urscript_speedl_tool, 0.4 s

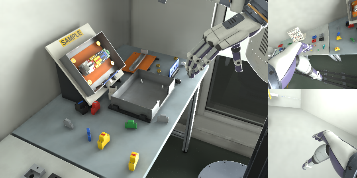R -81 217 960, -97 21 -10, -7 -68 -73, 96, tips 15 -12 123, 21 106 124, 4 106 125, -13 107 122, -28 104 102. L 192 323 533, 0 100 0, 100 0 3, 96, tips 15 12 123, 21 -106 124, 4 -106 125, -13 -107 122, -28 -104 102. Base. Camera 837, 0 59 81, 100 0 0

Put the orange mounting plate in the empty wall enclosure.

speedl(in_tool([0.043, -0.254, 0.016, 1.18, 0.76, 1.56]), a=5) # right
rq_move(0) # right
set_thumb([0.000, 0.000, 0.000]) # right
set_index([0.000, 0.000, 0.000]) # right
set_middle([0.000, 0.000, 0.000]) # right
set_ring([0.000, 0.000, 0.000]) # right
set_little([0.000, 0.000, 0.000]) # right
speedl(in_tool([0.000, 0.000, 0.000, 0.00, 0.00, 0.00]), a=5) # left
rq_move(0) # left
set_thumb([0.000, 0.000, 0.000]) # left
set_index([0.000, 0.000, 0.000]) # left
set_middle([0.000, 0.000, 0.000]) # left
set_ring([0.000, 0.000, 0.000]) # left
set_little([0.000, 0.000, 0.000]) # left
set_base([0.000, 0.000, 0.000])
